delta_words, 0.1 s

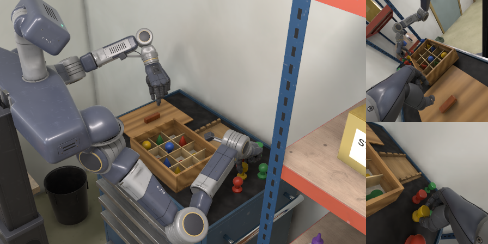R 208 1035 1186, 5 99 9, 49 -10 87, 18, tips 15 24 125, 15 70 126, 6 44 74, -10 40 66, -21 39 60. L -102 962 1483, 2 100 -3, -46 3 89, 18, tips 15 -24 124, 15 -70 125, 6 -43 74, -10 -40 66, -22 -39 59. Base. Camera 1090, 0 58 81, 100 0 0

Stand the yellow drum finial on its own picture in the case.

R down 1 close 16t500508498i501493498m500500497r500500497l501500497 L right 0 open 1t500500500i500500500m500500500r500500500l500500499 B500500500
